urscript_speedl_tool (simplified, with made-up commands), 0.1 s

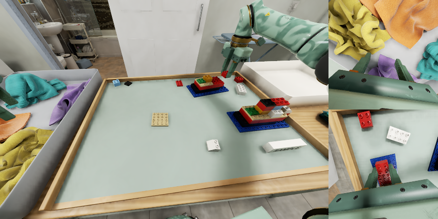R 301 260 496, 0 100 0, 26 0 -97, 30. L -468 235 232, 0 100 0, -62 0 78, 69. Base. Head -14 46. Camera 351, 0 72 69, 100 0 0

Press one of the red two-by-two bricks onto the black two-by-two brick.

right: speedl(in_tool([-0.002, 0.000, 0.012, 0.00, 0.00, 0.00]), a=5)
right: rq_move(207)
left: speedl(in_tool([0.000, 0.000, 0.000, 0.00, 0.00, 0.00]), a=5)
left: rq_move(96)
set_base([0.000, 0.000, 0.00])
set_head([0.00, 0.00])
